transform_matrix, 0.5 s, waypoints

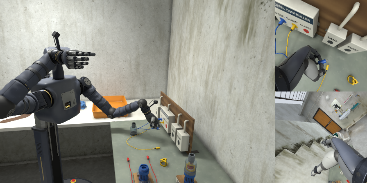R 479 -275 685, 94 33 1, 33 -94 2, 96, tips 15 -12 123, 21 106 124, 4 106 125, -13 107 122, -28 104 102. L 666 253 118, 40 -60 -69, -34 -80 50, 2, tips 17 -34 106, 19 -57 108, 6 -45 62, -10 -42 56, -22 -42 51. Base. Camera 926 -943 748, -32 91 -27, 94 33 2
right matrix: -0.018 0.332 0.943 0.479 0.011 -0.943 0.332 -0.275 1.000 0.016 0.014 0.685; gripper: 0.096; thumb: 0.015 -0.012 0.123; index: 0.021 0.106 0.124; middle: 0.004 0.106 0.125; ring: -0.013 0.107 0.122; little: -0.028 0.104 0.102
left matrix: 0.849 -0.341 0.405 0.666 -0.035 -0.799 -0.600 0.253 0.528 0.495 -0.690 0.118; gripper: 0.002; thumb: 0.017 -0.034 0.106; index: 0.019 -0.057 0.108; middle: 0.006 -0.045 0.062; ring: -0.010 -0.042 0.056; little: -0.022 -0.042 0.051
base: 0.000 0.000 0.000

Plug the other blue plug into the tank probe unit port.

left matrix: 0.790 0.104 0.605 0.700 0.485 -0.709 -0.512 0.259 0.376 0.698 -0.610 0.100; gripper: 0.000; thumb: 0.019 -0.042 0.102; index: 0.020 -0.048 0.103; middle: 0.006 -0.045 0.063; little: -0.021 -0.041 0.052
